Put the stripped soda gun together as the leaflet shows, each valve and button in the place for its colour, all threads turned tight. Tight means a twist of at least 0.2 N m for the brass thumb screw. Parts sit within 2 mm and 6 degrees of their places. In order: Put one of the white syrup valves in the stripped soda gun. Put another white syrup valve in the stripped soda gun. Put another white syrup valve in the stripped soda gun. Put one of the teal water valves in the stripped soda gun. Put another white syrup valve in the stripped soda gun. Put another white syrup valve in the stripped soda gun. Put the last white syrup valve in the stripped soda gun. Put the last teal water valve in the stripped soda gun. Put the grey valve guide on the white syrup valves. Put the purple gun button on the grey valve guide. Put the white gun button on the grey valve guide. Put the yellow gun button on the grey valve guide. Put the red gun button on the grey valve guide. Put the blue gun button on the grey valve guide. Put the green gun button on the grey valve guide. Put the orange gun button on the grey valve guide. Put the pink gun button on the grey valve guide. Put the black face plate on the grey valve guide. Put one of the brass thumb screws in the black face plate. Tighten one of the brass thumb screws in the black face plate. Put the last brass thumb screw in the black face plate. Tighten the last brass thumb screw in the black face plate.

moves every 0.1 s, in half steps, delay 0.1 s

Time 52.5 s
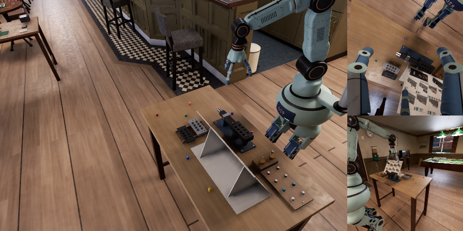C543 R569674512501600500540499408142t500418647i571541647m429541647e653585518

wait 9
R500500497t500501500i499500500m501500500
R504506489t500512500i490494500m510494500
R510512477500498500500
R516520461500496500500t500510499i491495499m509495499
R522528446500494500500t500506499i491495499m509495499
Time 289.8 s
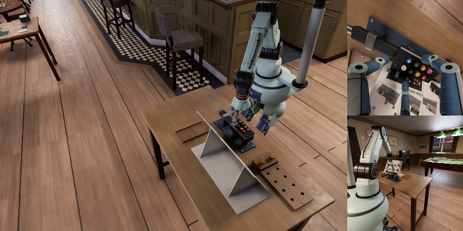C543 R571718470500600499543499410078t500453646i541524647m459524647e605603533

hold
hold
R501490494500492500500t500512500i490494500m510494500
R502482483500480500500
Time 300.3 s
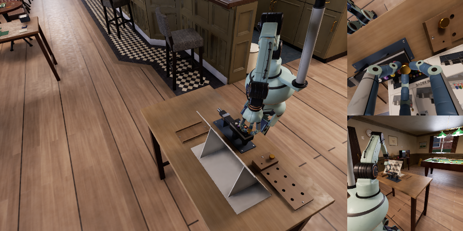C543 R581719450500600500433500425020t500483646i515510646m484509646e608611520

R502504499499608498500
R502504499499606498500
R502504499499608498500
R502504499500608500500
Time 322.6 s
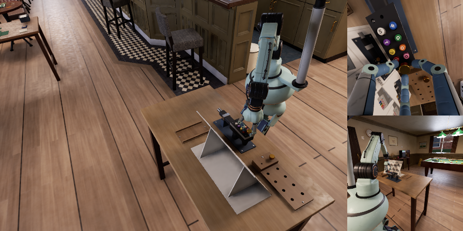C543 R581719450500600500596500473034t500475646i522513647m478512646e607612520

R500500500501390502500
R500500500500390500500
R500500500500390500500
R500500500501406502500
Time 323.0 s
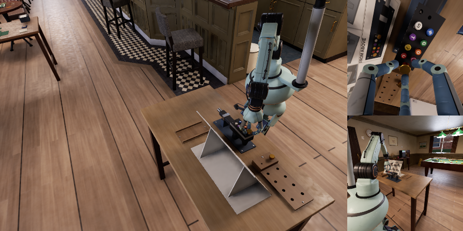C543 R581719450500600500585500553034t500475646i522513647m478512646e607612520

R500500500500434500500
R500500500500462500500
hold
hold
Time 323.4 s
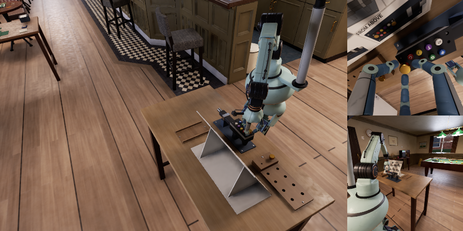C543 R581719450500600500555500583034t500475646i522513647m478512646e607612520

R500500500500500500500
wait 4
R500502500
hold
hold
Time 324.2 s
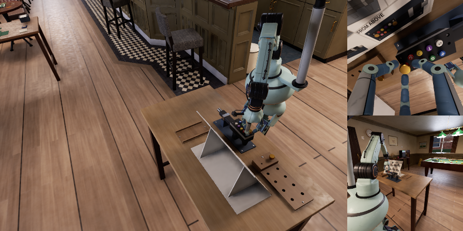C543 R581719450500600500555500584034t500475646i522513647m478512646e607612520

hold
Rt500504500i495498500m504498500
hold
Rt500505500i495497500m505498500
Rt500505500i495497500m504498500
Rt500505500i495497500m504498500
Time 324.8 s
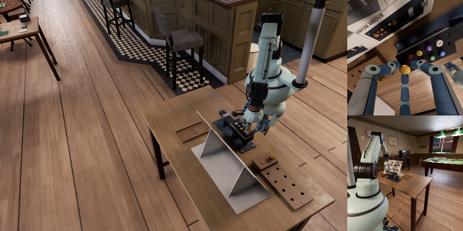C543 R581719450500600500555500583024t500480647i517510647m482510647e607612520

Rt500501500i499499500m501500500
Rt500506497i492495495m508496496
Rt500512494i485491491m515491492
Rt500516492i480488488m519489489
hold
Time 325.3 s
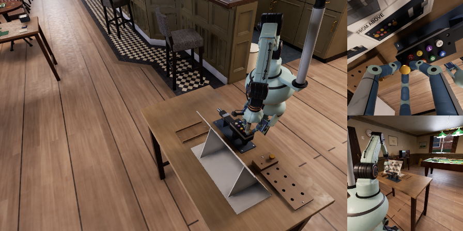C543 R581720450500600500555500583020t500482646i516509647m485509646e607612520

R500500500500524500500t500510495i486492492m512493493
R500500500500566500500i487492493
R500500500500596500500
R500500500499606498500t500511495i485492492m513492493
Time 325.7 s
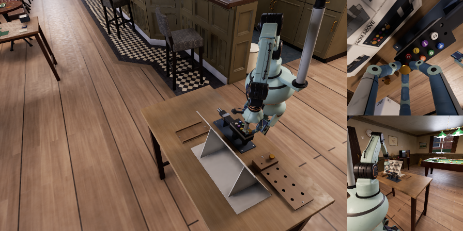C543 R581720450500600500585500553020t500482646i516509647m485509646e607612520

R500500500499604498500t500513494i483491491m515491492
R500500500500606500500t500514493i482490489m516490490
R500500500500606500500t500515493i481489489m518490490
R501500502500604500500
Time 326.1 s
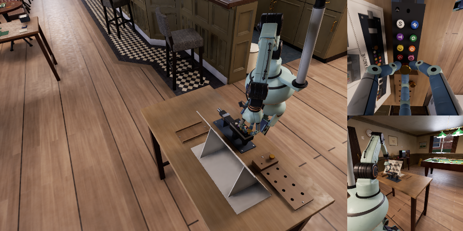C543 R581720450500600500598500478020t500482646i516509646m485509646e607612520

R501498502500606500500m517490490
R500498500500606500500
R500500500499606498500
R501500502497606500500
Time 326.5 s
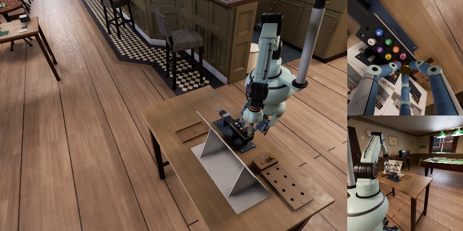C543 R581720450500600500553500415020t500482646i516509646m485509646e607612520

R501498502500606500500
R502498499500606500500
R502500499499606498500
R501498502499608498500
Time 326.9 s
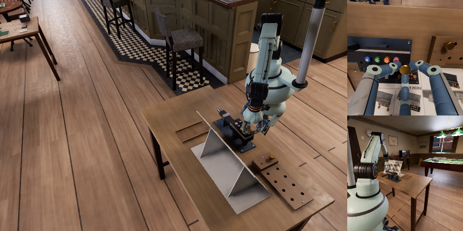C543 R581720450500600500476500403020t500482646i515509646m484509646e607612520

R500498500500606500500
R500498500500606500500
R502498499498606501500
R500498500497606500500
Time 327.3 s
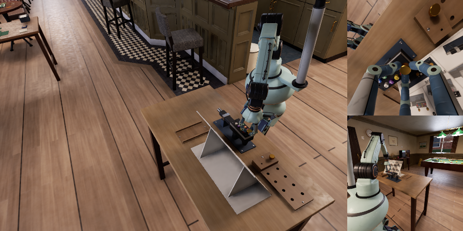C543 R581720450500600500415500448020t500482646i516509646m484509646e607612520

R500498500499608498500
R500498500500608500500
R502498499500604500500
R502498499500606500500
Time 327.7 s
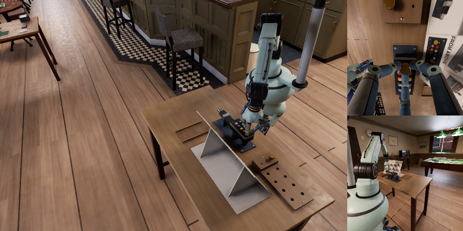C543 R581720450500600500403500524020t500482646i516510646m485509646e607612520

R500498500499608498500
R500498500498608501500
R500498500498606501500
R500498500500606500500
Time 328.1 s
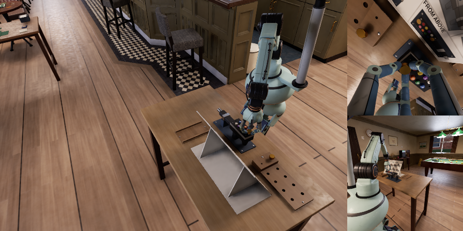C543 R581720450500600500450500587020t500482646i516509647m485509646e607612520

R500498500499582498500
R500498500500542500500
Rt500512495i484490491m515490492
Rt500510496i487491493m512492494
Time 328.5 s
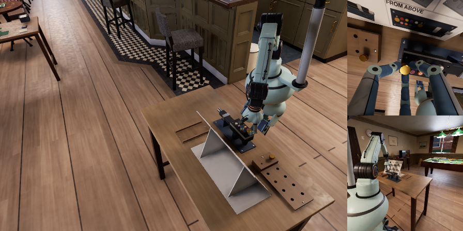C543 R581720450500600500485500599020t500482646i516509647m484509646e607612520

hold
Rt500510495
Rt500508496i490494494m509494495
Rt500503499i496498499m503498499
Rt500499500i501500500m499501500
Rt500497500i503501500m497502500
Rt500495500i504502500m496502500
Rt500495500i505503500m495502500
Ri503502500m497502500
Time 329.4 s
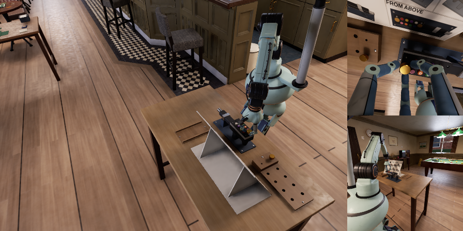C543 R581719450500600500485500599031t500476647i520512647m480512647e607612520

hold
R501500502500492500500
R501500502500454500500
R500500500500412500500
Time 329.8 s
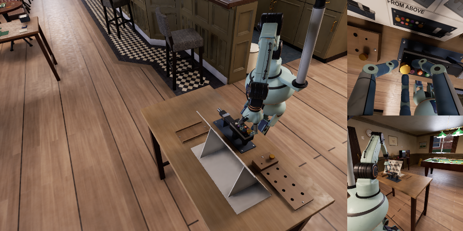C543 R581719450500600500470500595034t500475647i522513647m479513647e607612520

R500500500500394500500
R500500500500390500500
R500500500500388500500
R500500500501388502500
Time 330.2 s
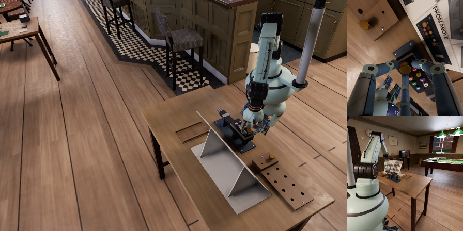C543 R581719450500600500410500544034t500475647i522513647m479513647e607612520

R500500500501390502500
R500500500500390500500
R499500498500388500500
R499500498501388502500
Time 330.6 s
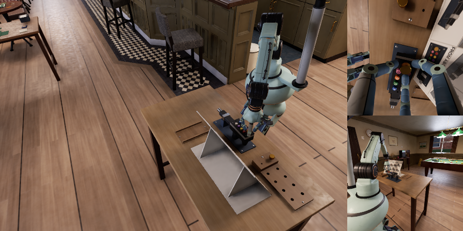C543 R581719450500600499407500464034t500475647i522513647m479513647e607612520

R500500500501388502500
R500500500502390499500
R500500500502390499500
R500502500501388502500
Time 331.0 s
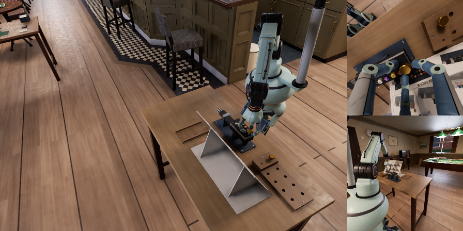C543 R581719450500600500464500407034t500475647i522513647m479513647e607612520

R500500500501388502500
R500500500500390500500
R500500500500390500500
R500500500501388502500
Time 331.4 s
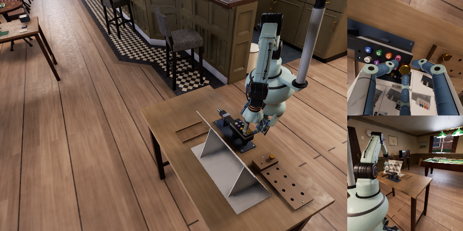C543 R581720450500600500545500411034t500475647i522513647m479513647e607612520

R500500500501390502500
R500500500500388500500
R500500500500388500500
R500500500501388502500
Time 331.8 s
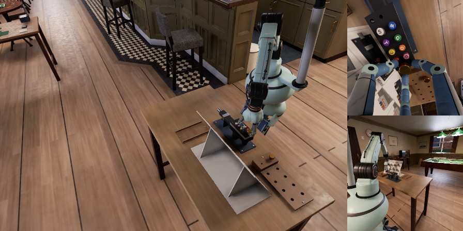C543 R581720450500600500596500472034t500475647i522513647m479513647e607612520

R500500500501388502500
R500500500500390500500
R500500500500388500500
R500500500501394502500
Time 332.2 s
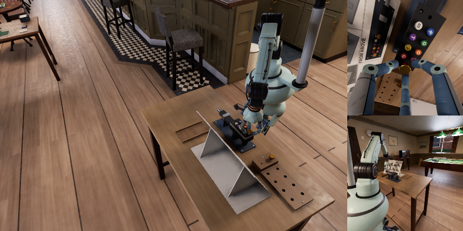C543 R581720450500600500584500554034t500475647i522513647m479513647e607612520

R500500500501420502500
R500502500500450500500
R500502500500476500500
hold
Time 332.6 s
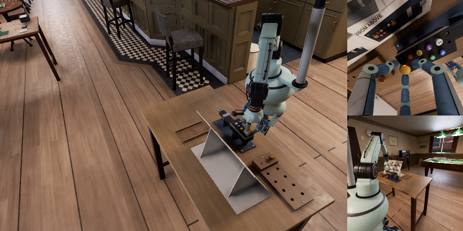C543 R581720450500600500555500583034t500475647i522513647m479513647e607612520

hold
Rt500505500i495497500m504497500
hold
Rt500505500i495497500m504497500
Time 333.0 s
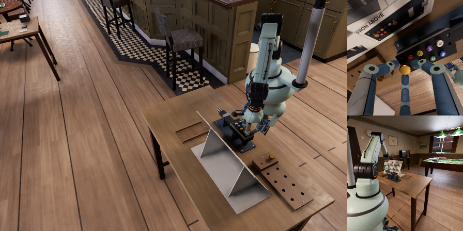C543 R581720450500600500555500584027t500479647i519511647m481511647e607612520

Rt500505500i495497500m504497500
Rt500505500i499499499m504498500
Rt500501499i497498498m501499499
Rt500507497i490494495m508496496
Rt500511494i484491492m514492492
R500498500500508500500
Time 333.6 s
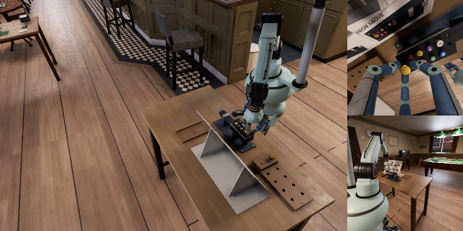C543 R581720450500600500555500584021t500481647i516509647m484509646e607612520

R500498500499544498500t500511495
R500498500499582498500
R501498502500602500500
R501498502500606500500t500512494i483491491m515492492
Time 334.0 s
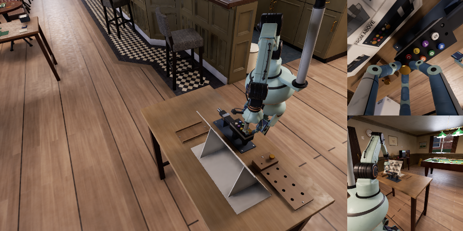C543 R581720450500600500584500555020t500482646i516509647m484509646e607612520

R500498500500606500500t500514494i482490490m516491491
R500498500500606500500t500515493i480489489m518490490
R500498500499608498500
R503498500499608498500
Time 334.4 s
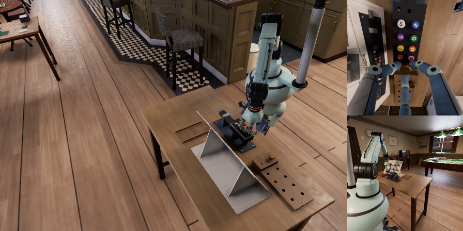C543 R581720450500600500598500479020t500482646i516509647m484509646e607612520

R501498502500606500500
R500498500500604500500
R500498500500606500500
R500498500499606498500
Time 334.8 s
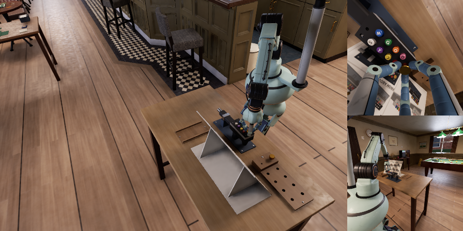C543 R581720450500600500553500415020t500482646i516509647m484509646e607612520

R500498500497604500500
R500498500500604500500
R502498499500604500500
R502498499500608500500
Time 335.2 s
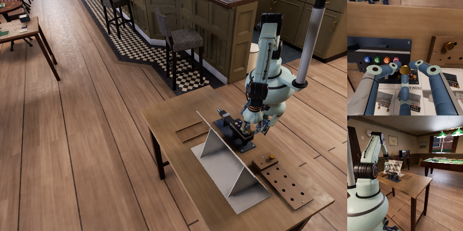C543 R581720450500600500477500403020t500482646i516509647m484509646e607612520

R501498502499606498500
R500498500499604498500
R500498500500606500500
R500498500500606500500
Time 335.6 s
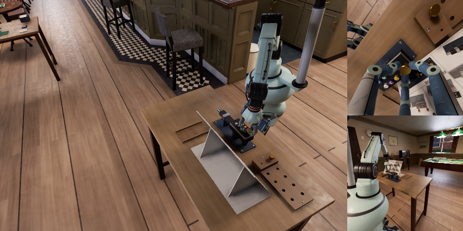C543 R581720450500600500415500448020t500482646i516509647m484509646e607612520

R500498500498608501500
R501498502498608501500
R500498500500606500500
R500498500499606498500
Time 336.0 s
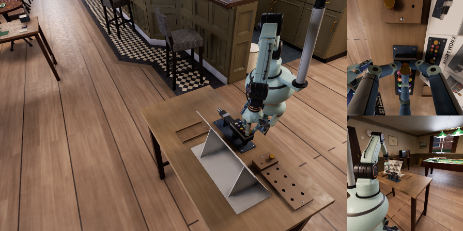C543 R581720450500600500403500525020t500482646i516509647m485509646e607612520

R500498500499608498500t500512494i482492490m515490491
R500498500500604500500t500511495i484493492m513491493
R500498500500606500500t500510495i484494492m512491493
R500498500500598500500
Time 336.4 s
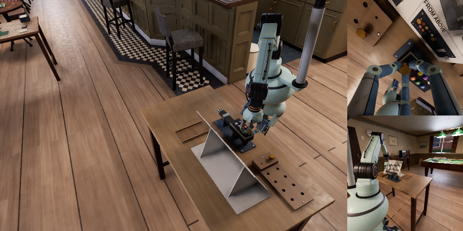C543 R581720450500600500449500586020t500482646i517508647m485510646e607612520

R500498500500564500500m511490493
R500498500500524500500t500512495i481494491m512488492
Rt500511495i482497492m510487493
Rt500513494i480496490m512485491
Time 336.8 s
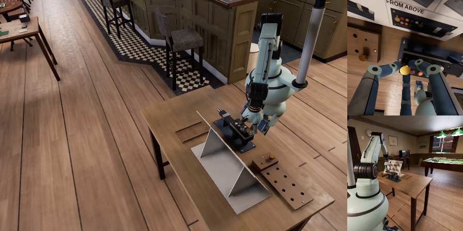C543 R581720450500600500484500599020t500482646i517506647m486512646e607612520

Rt500514493i478495489m513484490
Rt500515493i477495488m514483489
R501496502i477496488m514482489
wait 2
Rt500508497i488497495m508492495
Rt500501500i500500501m501500500
Rt500498500i502501500m498501500
Rt500496500i503502500m496502500
Rt500495499i504504499m494502500
